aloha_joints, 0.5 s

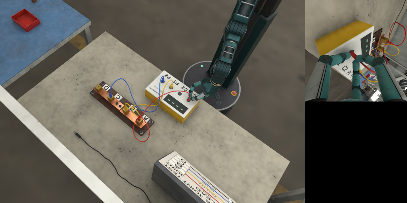R joints -25 37 62 0 -94 62, 617 160 121, 57 -36 -74, 56 -49 66, 13, tips 0 -25 152, 8 4 150, -9 5 149. Torso joints 804. Base. Camera 1207 446 1228, -33 -32 -89, -75 67 4
[-0.435, 0.639, 1.074, 0.008, -1.636, 1.084, 0.09, 0.000, -0.025, 0.152, 0.008, 0.004, 0.150, -0.009, 0.005, 0.149, 0.804, 0.000, 0.000, 0.000]

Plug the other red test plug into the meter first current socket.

[-0.429, 0.636, 1.107, 0.019, -1.675, 1.078, 0.00, 0.000, -0.025, 0.153, -0.003, -0.001, 0.142, 0.002, -0.001, 0.142, 0.804, 0.000, 0.000, -0.001]
